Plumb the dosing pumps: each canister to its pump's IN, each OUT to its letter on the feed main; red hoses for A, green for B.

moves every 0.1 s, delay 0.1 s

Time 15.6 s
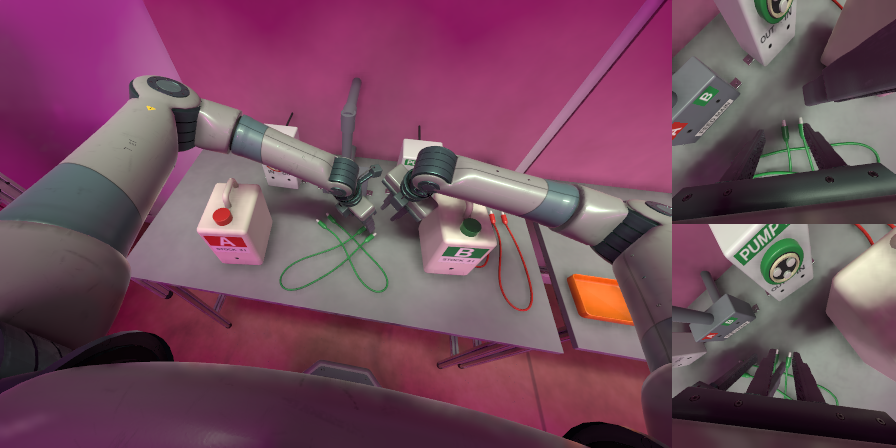C555 R539649365488593534564533431031e624589306 L523668369527594522564500423070e429566352

L499500499
hold
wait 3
L499499499500500501500
hold
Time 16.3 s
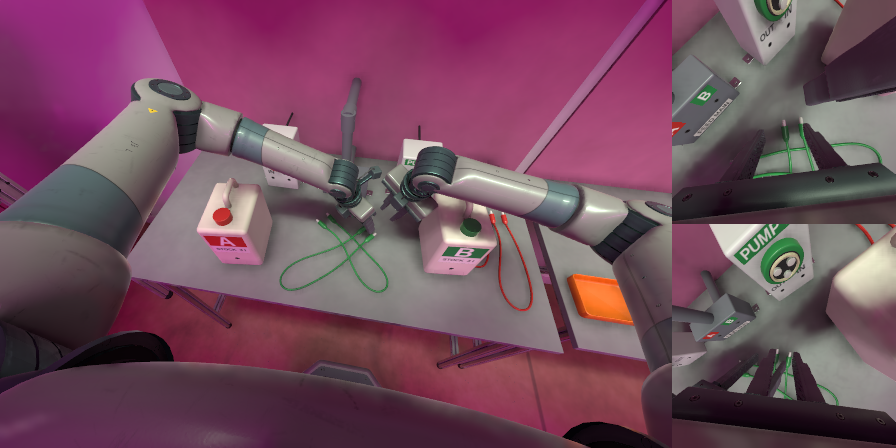C555 R539649365488593534564533431031e624589306 L522669369527594522564500423070e429566352

hold
hold
L499511498501501499461
L498523498
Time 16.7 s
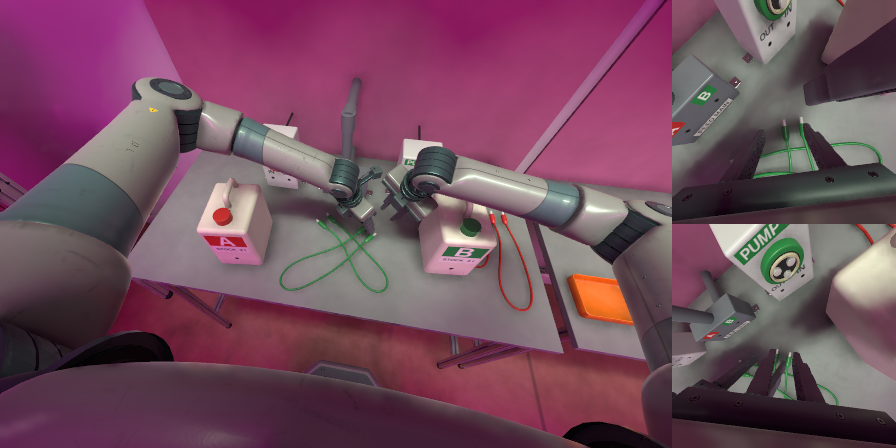C555 R539649365488593534564533431031e624589306 L522669369526594522564500423070e429566352

L498531497
L499529498e506519497
L499522499
L500514499
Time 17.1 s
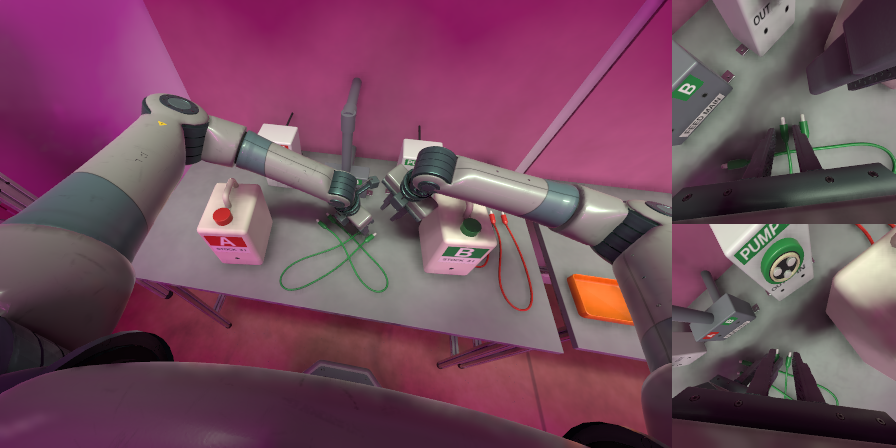C555 R539649365488593534564533431031e624589306 L522678369527594522563500422031e430573350

hold
hold
hold
L500502499500500500469
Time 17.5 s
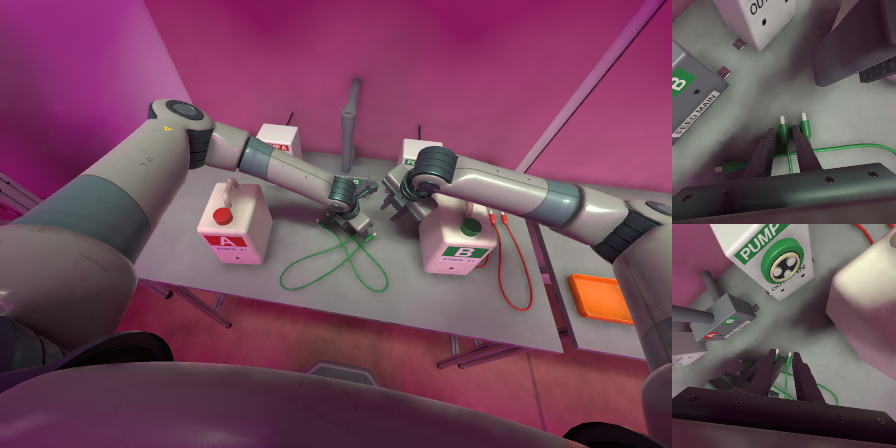C555 R539649365488593534564533431031e624589306 L522681369527594522563500422031e431574351

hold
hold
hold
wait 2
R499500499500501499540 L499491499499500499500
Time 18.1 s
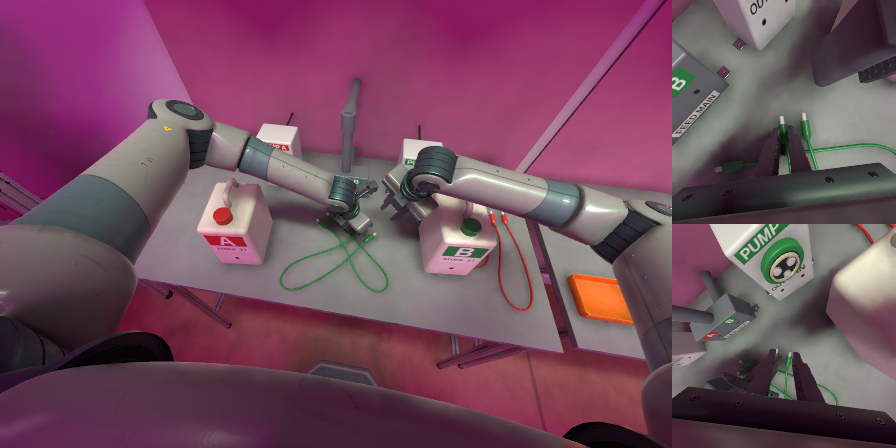C555 R539649365488593534564533431031e624589306 L522681369527594522563500422014e431574351

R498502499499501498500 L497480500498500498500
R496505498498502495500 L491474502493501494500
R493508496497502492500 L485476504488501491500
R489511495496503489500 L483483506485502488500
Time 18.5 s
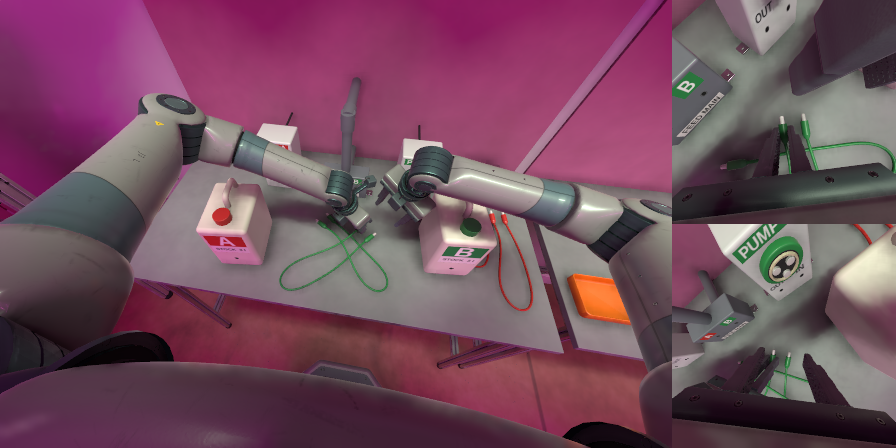C555 R538650364491594533564531430071e622589307 L521676369529594519563496422015e426571350

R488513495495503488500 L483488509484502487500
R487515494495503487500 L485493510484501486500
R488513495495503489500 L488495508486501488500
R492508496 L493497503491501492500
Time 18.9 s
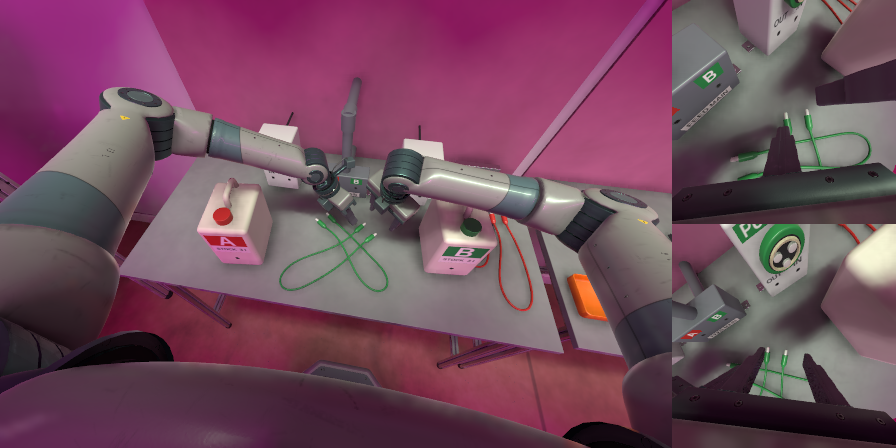C555 R535655363505596528565518426071e611590314 L515671372544590501559472424000e415569348

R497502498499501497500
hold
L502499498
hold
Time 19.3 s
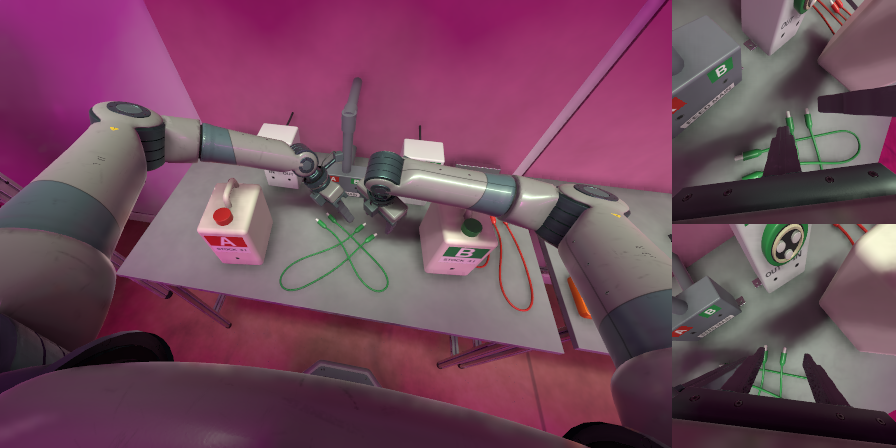C555 R533657362512596525564512424071e606591317 L514671373550586494556462426000e411573346

hold
R500498500500500500460 L500499499501500500540
R503495501501499502500 L501495497504499502540
R507490504501499505500 L503492495507498505540
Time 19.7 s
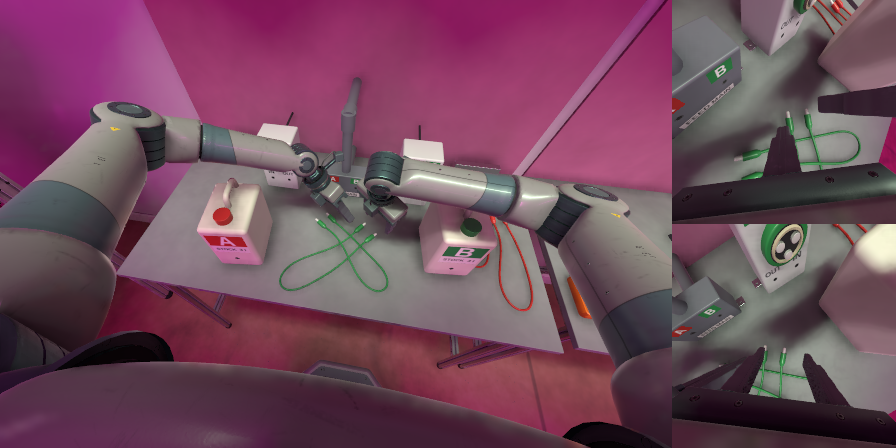C555 R533657362511596525565512425071e606591317 L514671373550586494556462426006e411573346

R510485506502498507500 L507488493511497509533
R512483508502498508500 L510486493514497512500
R510483508502497509500 L513485494515496513500
R507485508502498508500 L514487495514496513500
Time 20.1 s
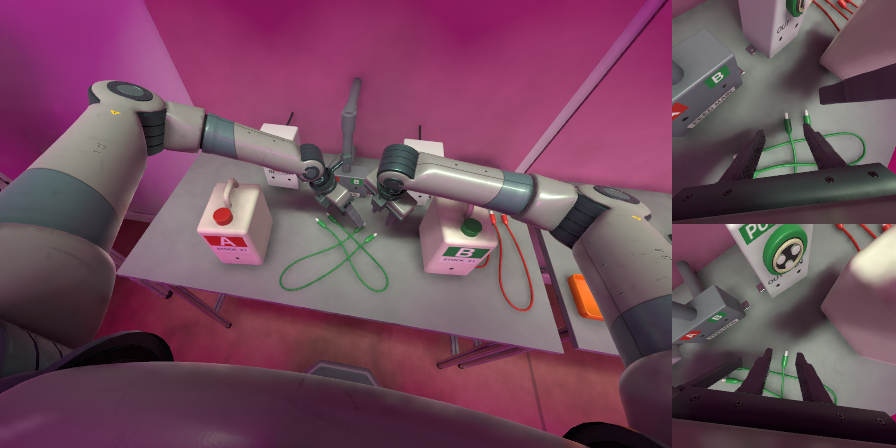C555 R536653365504596527565518426030e612589314 L515668372542591505561476424070e416564349

R503488506502498507500 L514492497512496511500e535490508
R500491504502498505500 L512498498509496509500e533496506
R500494501 L507505499506497505500e522504503
L503511499e513508501
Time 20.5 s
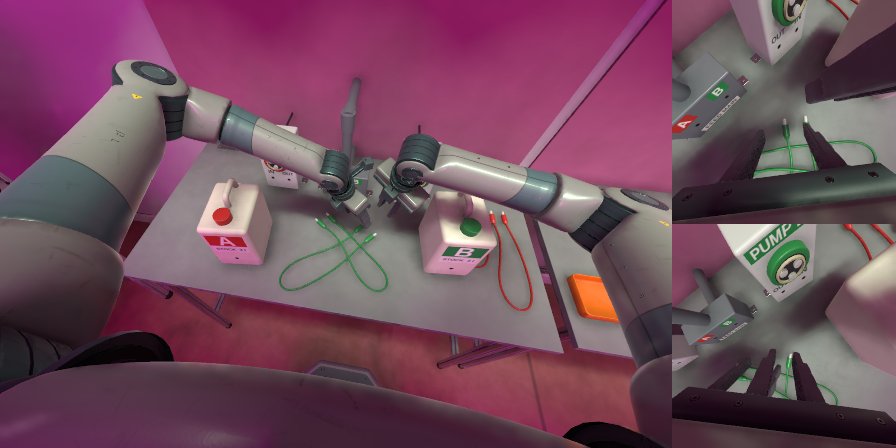C555 R537649367495596529565525428031e617588311 L520665371528594521566497425070e427560352

L500510499e506507500
L499505499e503504500
Le501502500
hold
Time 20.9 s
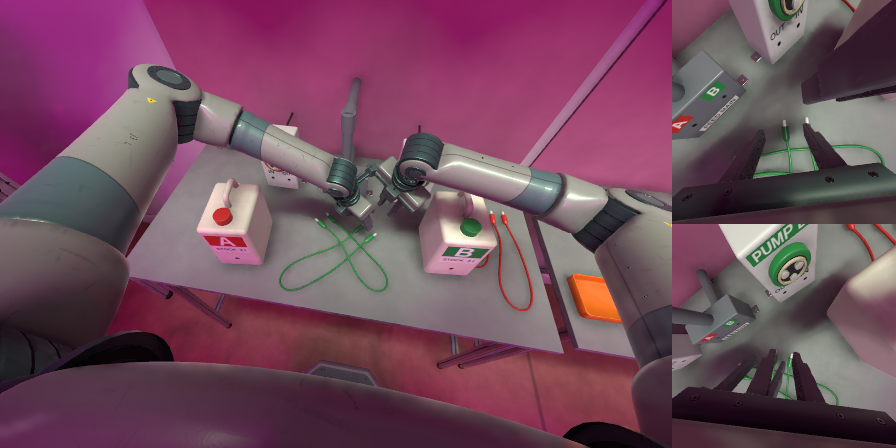C555 R537648367494595529565526429031e618587311 L521668371526594524567500426070e430561352

hold
hold
L499512499500501500461
L499524498501501499500
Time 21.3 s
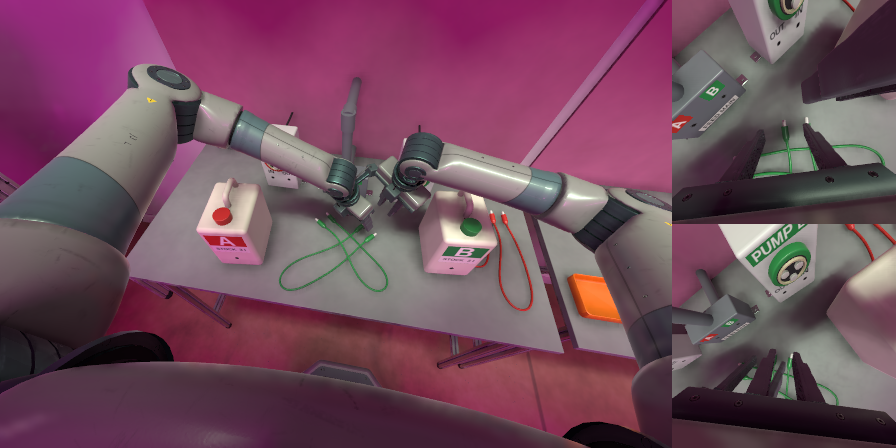C555 R537648367494595529565526429031e618587311 L521668371526594524567500426070e430561352

L499531497
L499529497
L500521498
L500513499
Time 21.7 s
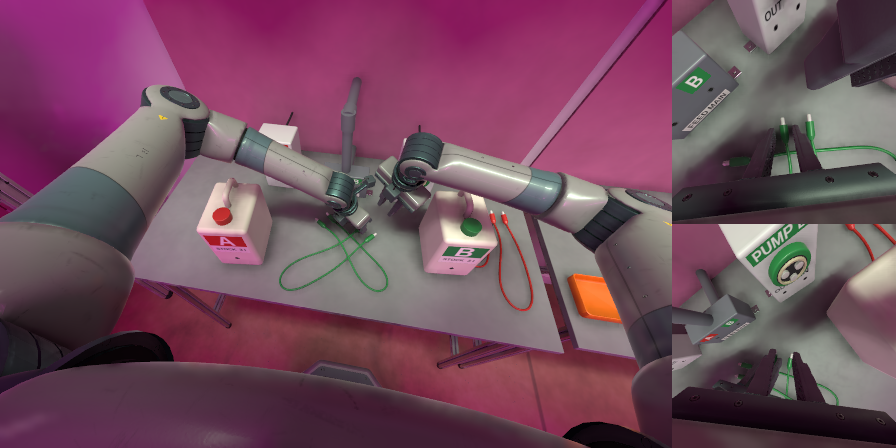C555 R537648367494595529565526429031e618587311 L520678370527593524567500426031e430569351

hold
hold
L500501499500500500469
hold
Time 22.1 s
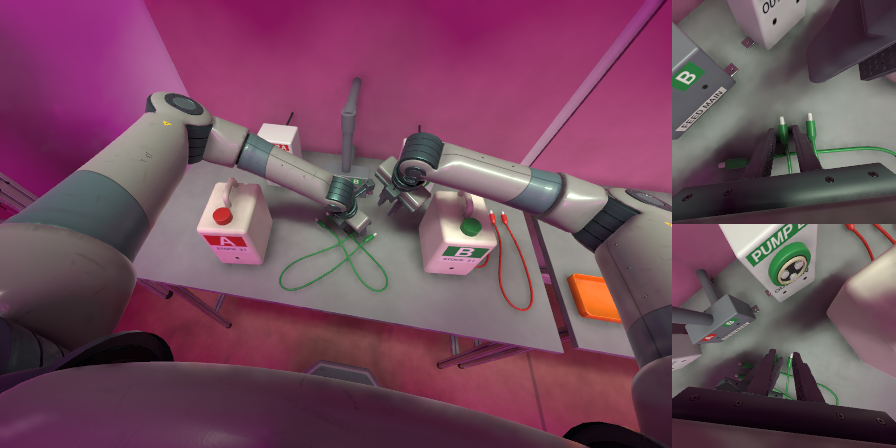C555 R537648368494595529565526429031e618587311 L521680371527593524567500425031e431572351

hold
hold
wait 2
R500500499500500500540 L499490499499500499500
R499501499500500499500 L497479499498499498500e493484502
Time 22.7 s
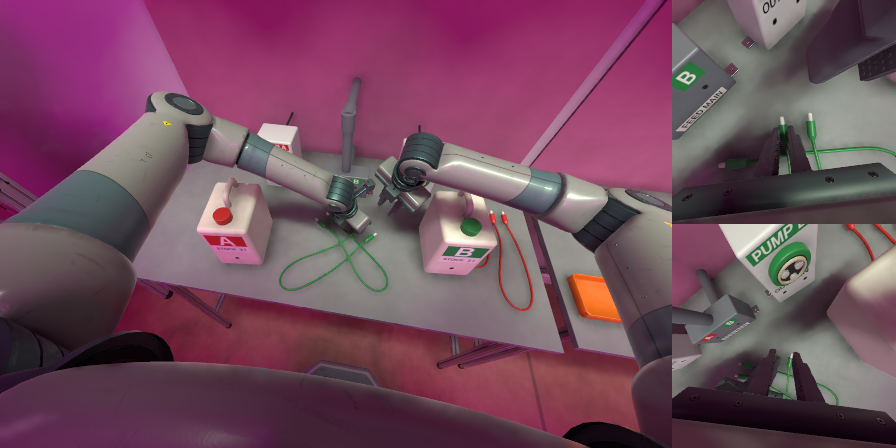C555 R537648368494595529565526429031e618587311 L521680371527593524567500425014e431572351

R498505497499501497500 L493474501494497494500
R496508494498502494500 L489477502490495490500
R494511493497503493500 L486484503487494486500
R493511493497503492500 L486489504486494485500
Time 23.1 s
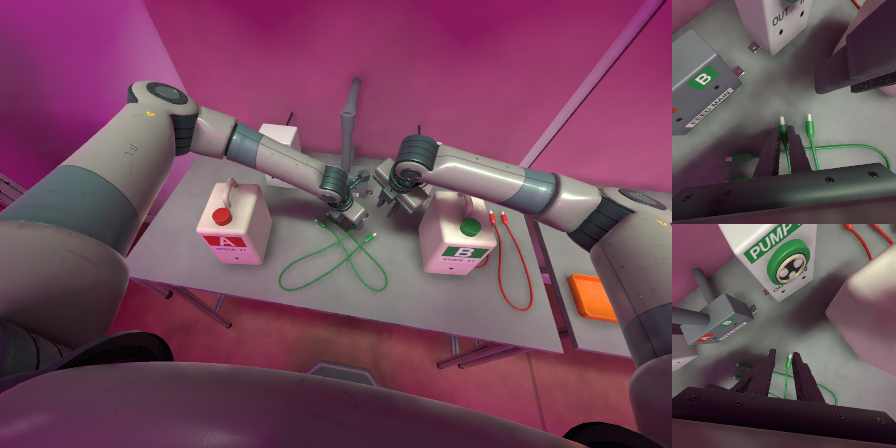C555 R537650367497596528565523428031e615588312 L518674371532593519569491428014e424567351

R491512493497503492500 L487493505486493485500
R492513492497503491500 L489495505487493485500
R491514492497503491500 L490495505488492484500
R490515492498503491500e472504512 L491495505488492484500
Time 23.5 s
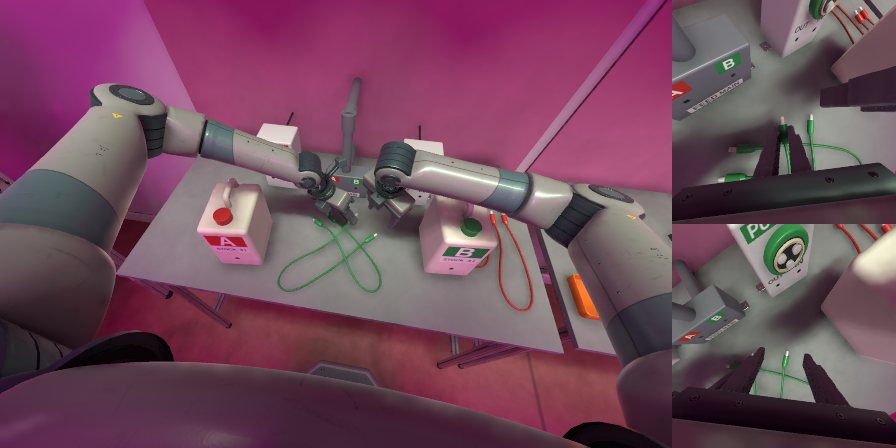C555 R534655364508597524564514425071e608590316 L514671373548588507570467437014e413567347

R489515491498502492500 L492496504488493485500
R489515492498502492500 L493496505489493485500
R491516493497502493500 L495496503491494487500
R493518494498501495500 L496497502493495489500
